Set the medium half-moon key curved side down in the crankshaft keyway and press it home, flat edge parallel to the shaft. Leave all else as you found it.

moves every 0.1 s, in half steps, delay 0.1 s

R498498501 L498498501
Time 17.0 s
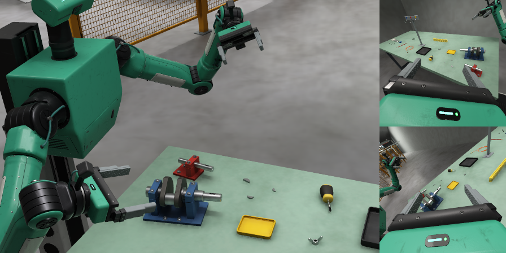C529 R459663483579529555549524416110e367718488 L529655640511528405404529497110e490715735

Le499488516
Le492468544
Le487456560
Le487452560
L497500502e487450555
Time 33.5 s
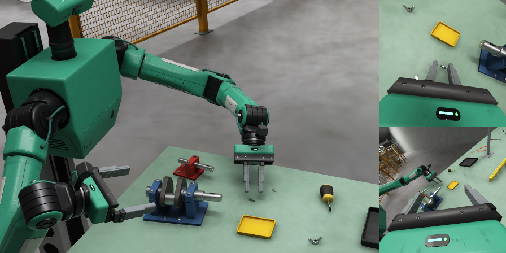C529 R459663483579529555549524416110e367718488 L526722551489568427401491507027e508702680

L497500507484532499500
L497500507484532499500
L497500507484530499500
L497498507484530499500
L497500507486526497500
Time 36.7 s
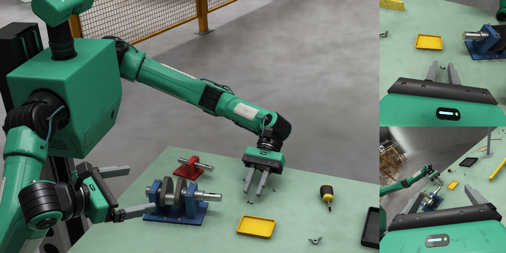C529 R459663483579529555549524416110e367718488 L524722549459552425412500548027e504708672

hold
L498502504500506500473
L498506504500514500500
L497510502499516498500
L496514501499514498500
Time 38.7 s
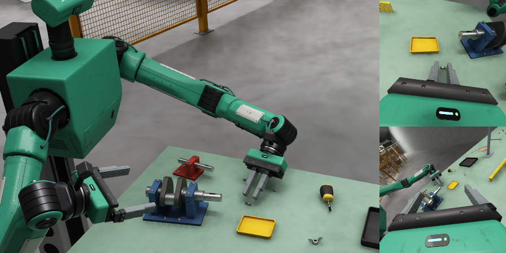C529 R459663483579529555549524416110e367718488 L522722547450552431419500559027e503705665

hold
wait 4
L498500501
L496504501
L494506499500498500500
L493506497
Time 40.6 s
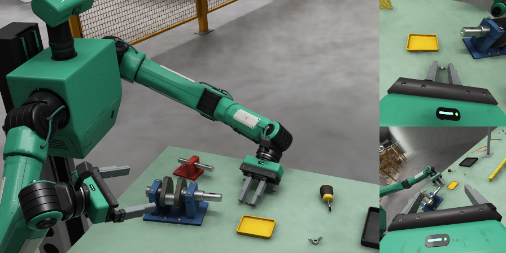C529 R459663483579529555549524416110e367718488 L520727545452551429417500556027e502709666

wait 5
L499498503500500500493
hold
hold
hold
L497498502502500499495
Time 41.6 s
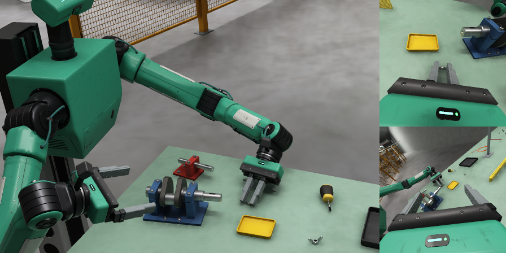C529 R459663483579529555549524416110e367718488 L520727545452551429417500556020e502709666

hold
hold
L499498503
L499498503498500501496
hold
hold
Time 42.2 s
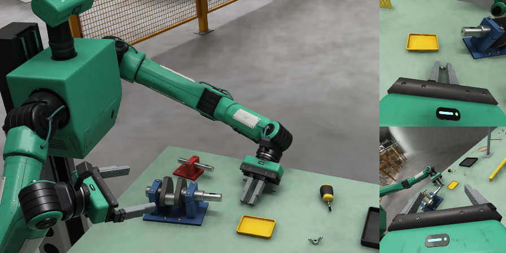C529 R459663483579529555549524416110e367718488 L520727545452551429417500556017e502708666

L499498503508498494500
L499498503516496489500
L501498504523496484500
L502498506529496482500
L502498506531496481500
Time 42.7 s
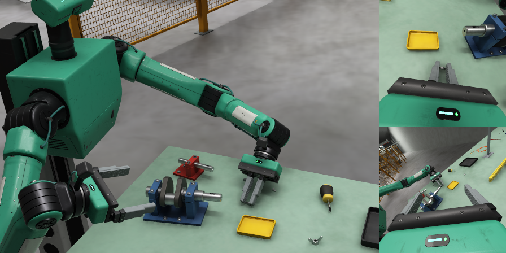C529 R459663483579529555549524416110e367718488 L520726545458562434416500554017e504703665

L499498506531496481500
L501498504531494481500
L502500506531496481500
L502500506531496481500
L502498506531494481500
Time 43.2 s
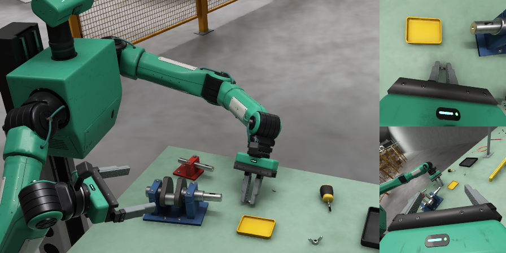C529 R459663483579529555549524416110e367718488 L521727546473585455413499550017e507690659

L503498508531496481500
L503500508531496481500
L502502506532496483500
L502502506530496484500
L502500506526496485500
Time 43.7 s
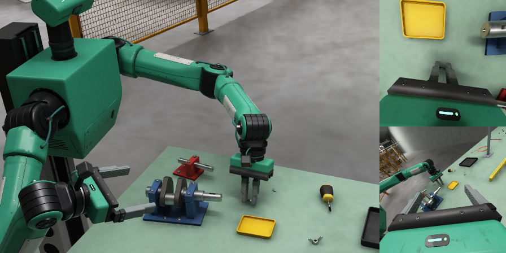C529 R459663483579529555549524416110e367718488 L522727547490598482411499546017e504678647

L500500507521496488500
hold
hold
L499498503500500500500
hold
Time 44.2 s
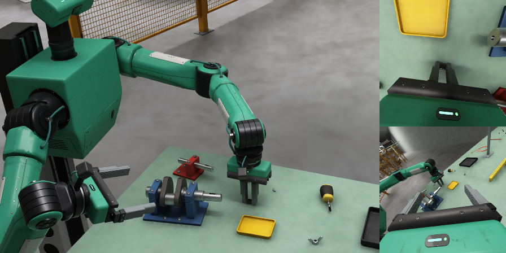C529 R459663483579529555549524416110e367718488 L522728548499600497410500543017e501674640

hold
hold
hold
hold
L498500504500500500510
hold
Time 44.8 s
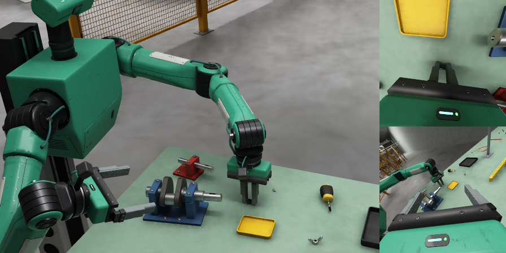C529 R459663483579529555549524416110e367718488 L522728548499600497410500543017e501674640

hold
hold
L499498503497500499500
L499494503491500504500
L501492504484500509500
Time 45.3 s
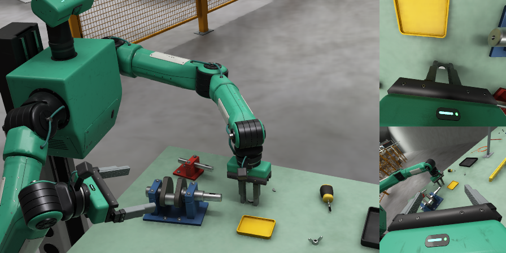C529 R459663483579529555549524416110e367718488 L522728548498600496410500544027e501674641

L502490506476500511500
L501486504469500514500
L501486504468500517500
L501488504468500517500
L501492504467500515500
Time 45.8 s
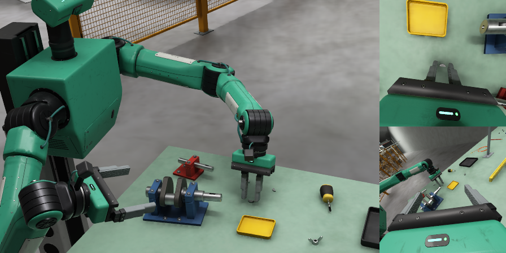C529 R459663483579529555549524416110e367718488 L523725548486595471410500543027e507680653

L501492504467500515500
L499492506468500517500
L499492506468500517500
L501492504467500515500
L501490504467500515500
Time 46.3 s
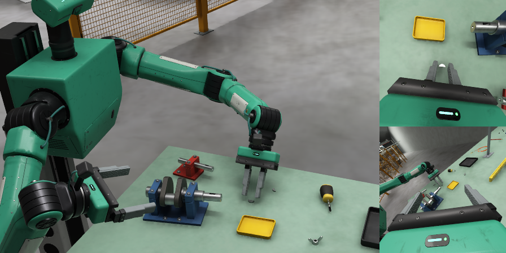C529 R459663483579529555549524416110e367718488 L523724549473578444410500544027e509692667

L499490506467500515500
L501490504467500515500
L502492506473500514500
L502494506481500511500
L499494503489500505500
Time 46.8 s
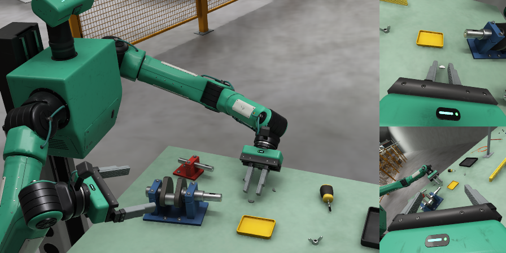C529 R459663483579529555549524416110e367718488 L524722550464555425410500543027e506705675

hold
hold
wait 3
L497502502498498501500
L497506499
L496508498500498500500
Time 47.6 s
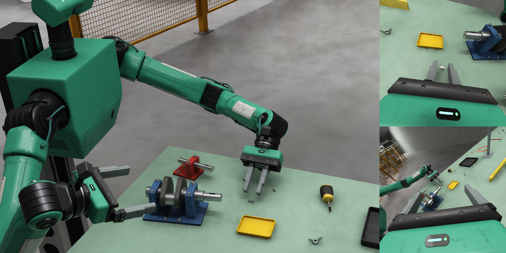C529 R459663483579529555549524416110e367718488 L524722550463552423410500543027e505708676

L495508496
L496508498500496500500
L497508499
L497508499500498500500
L496506498500498500500
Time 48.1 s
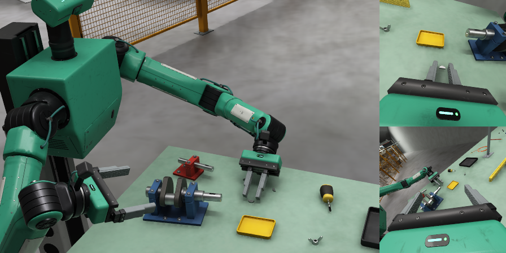C529 R459663483579529555549524416110e367718488 L523725549465552422409500541027e504709676

L494506499
L494504499
L497504499
L497504499
L499498503
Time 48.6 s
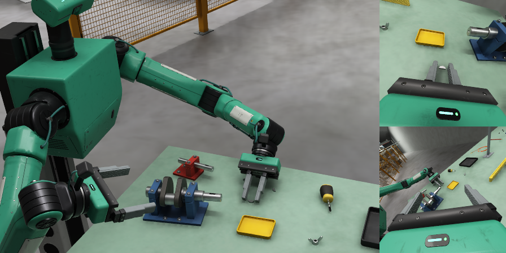C529 R459663483579529555549524416110e367718488 L523727548466552422408500540027e503710675

hold
hold
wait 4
L498500504499500498493
hold
hold
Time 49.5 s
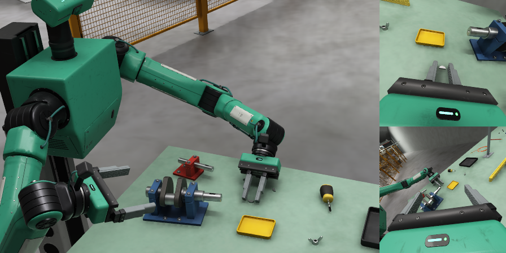C529 R459663483579529555549524416110e367718488 L523727548466552422408500540027e503710676

hold
L501500502500500500495
hold
hold
hold
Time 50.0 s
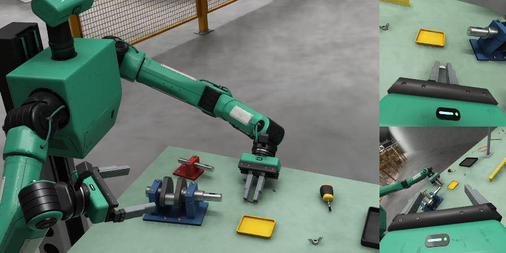C529 R459663483579529555549524416110e367718488 L523727548466552421408500540018e503710676

L497480502503494505493
L496460501508488512500
L494446499512484518500
L493444497517478525500
L493450497519472531500
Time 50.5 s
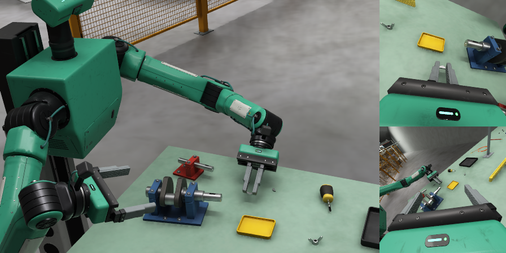C529 R459663483579529555549524416110e367718488 L522718548468554422405487530017e505706676

L492458498520470532500
L492466498522466536500
L492474498522462539500
L492478498523460540500
L492476498524460539500
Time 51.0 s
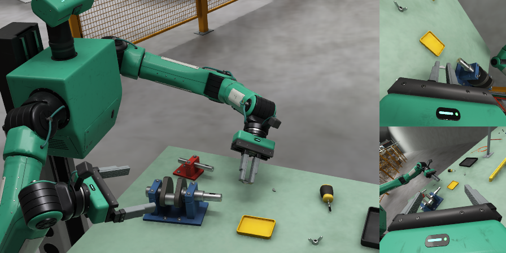C529 R459663483579529555549524416110e367718488 L520709546474559424412452493017e509697676

L489476498524462539500
L489478498523462540500
L490478500523460540500
L490478500524460539500
L487480499524460539500
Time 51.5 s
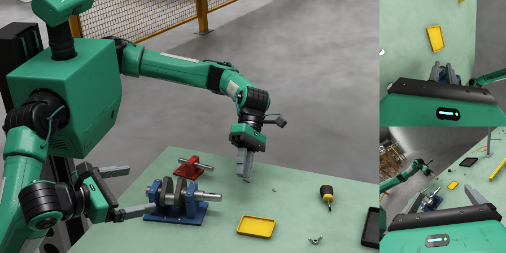C529 R459663483579529555549524416110e367718488 L518703545477567429447430452017e511688674

L483484497523460540500
L481486496520458537500
L481490496521456534500
L478494496519454535500
L473500496519452535500
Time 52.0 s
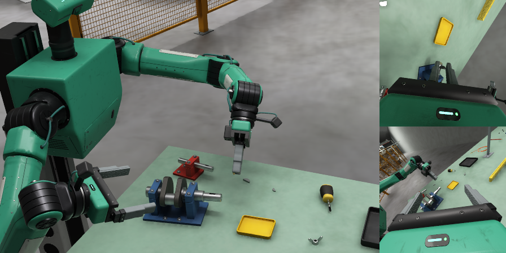C529 R459663483579529555549524416110e367718488 L513700544480573435498433426017e512681670

L472500495520452532500
L472500495519454531500
L471500496518452534500
L472500495518452534500
L473504496519454531500
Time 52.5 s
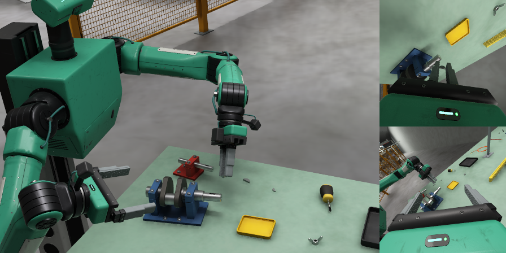C529 R459663483579529555549524416110e367718488 L506700541484578440552455428017e512676666

L473504496518454529500
L477506499515454529500
L480510499516456528500
L483512500515458526500
L484514499513460523500
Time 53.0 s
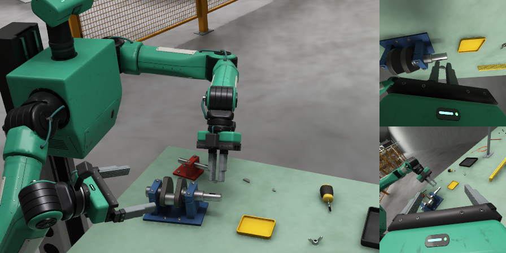C529 R459663483579529555549524416110e367718488 L500703540486584447587485454017e511673662

L488514501510466518500
L492510503506474513500
L495504503505486507500
hold
hold
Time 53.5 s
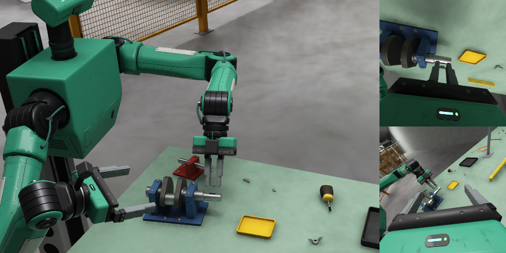C529 R459663483579529555549524416110e367718488 L498706540488586450597499476017e510672659

hold
L497504499
L498508497
L497510495
L498510497
L499508498
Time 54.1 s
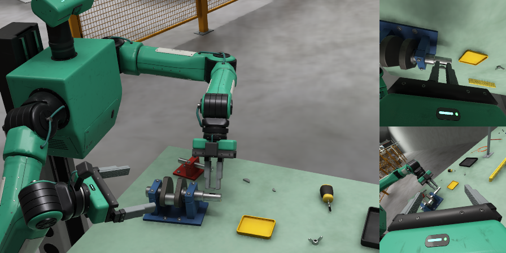C529 R459663483579529555549524416110e367718488 L497708539488586450597499475017e509673658

L499506498
L498506501
L498508501
L498508501
L498510501
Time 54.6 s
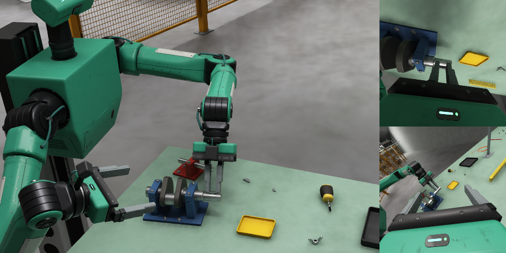C529 R459663483579529555549524416110e367718488 L497710538488586450597499475017e509674658

hold
hold
L498504501
L498500501502500499510
L498500501500500500508
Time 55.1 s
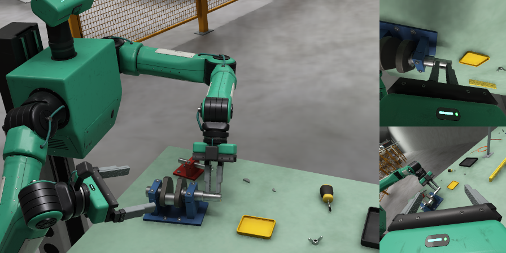C529 R459663483579529555549524416110e367718488 L497710538488586450597499475019e509675658

hold
hold
L498498501502500499500
L498492501504500499500
L497484499508498497500
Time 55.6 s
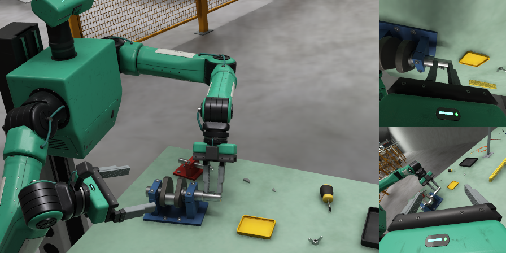C529 R459663483579529555549524416110e367718488 L497710538488586450597499475025e509675657

L496476498515498494500
L496472498523500494475
L496474498523500494500
L497478499518500495500
L498486501511500498500
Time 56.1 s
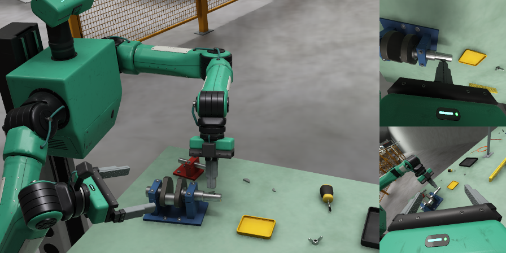C529 R459663483579529555549524416110e367718488 L497704536492594466597499476000e506665649

L499494503
hold
hold
hold
hold
L497500502509500499500
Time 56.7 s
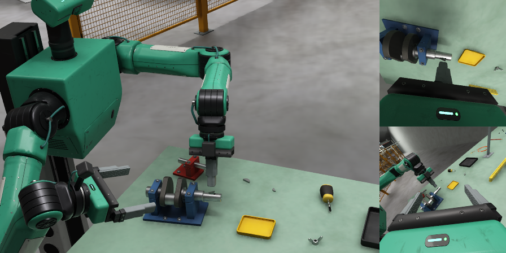C529 R459663483579529555549524416110e367718488 L497703536492595468597500476000e505663646

L497504502518500495500
L496506501528500491500
L497506502535500491500
L497506502532500493500
L498508504524500493500
